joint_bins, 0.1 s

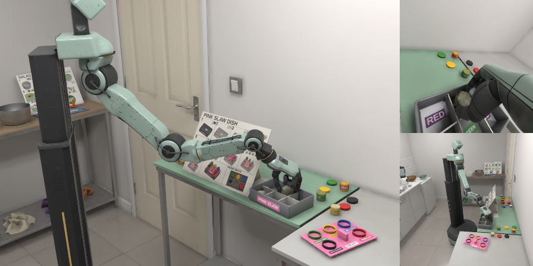R joints 25 41 64 11 -67 -2, 796 -263 61, 9 15 -98, 93 -36 3, 28, tips 20 24 149, 20 90 150, 8 53 80, -13 50 71. Torso joints 642. Base. Camera 219 -1857 891, 13 93 -33, 99 -15 -4

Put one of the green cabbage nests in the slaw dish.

128 130 132 129 122 129 63 128 127 128 128 128 128 128 128 128 128 128 128 128 128 128 128
